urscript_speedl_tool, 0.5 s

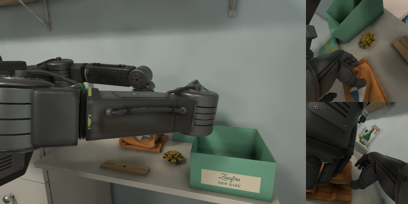R 12 256 738, -31 95 10, -78 -31 54, 45, tips 12 10 105, 18 68 105, 3 68 106, -10 69 102, -24 70 92. L -15 259 638, -35 93 13, -93 -36 6, 45, tips 13 -10 105, 18 -68 105, 3 -69 105, -11 -69 103, -24 -71 92. Base. Camera 326, 0 22 97, 100 2 0

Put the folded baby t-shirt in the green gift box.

speedl(in_tool([0.012, 0.023, -0.024, 0.25, -0.07, -0.03]), a=5) # right
rq_move(96) # right
set_thumb([0.000, -0.003, 0.000]) # right
set_index([0.000, 0.006, 0.000]) # right
set_middle([0.000, 0.007, 0.000]) # right
set_ring([0.000, 0.002, 0.000]) # right
set_little([0.000, 0.002, 0.000]) # right
speedl(in_tool([-0.013, 0.096, -0.040, 0.23, 0.08, -0.18]), a=5) # left
rq_move(103) # left
set_thumb([0.000, 0.002, 0.000]) # left
set_index([0.000, -0.002, 0.000]) # left
set_middle([0.000, -0.002, 0.000]) # left
set_ring([0.000, -0.002, 0.000]) # left
set_little([0.000, -0.002, 0.000]) # left
set_base([0.000, 0.000, 0.000])
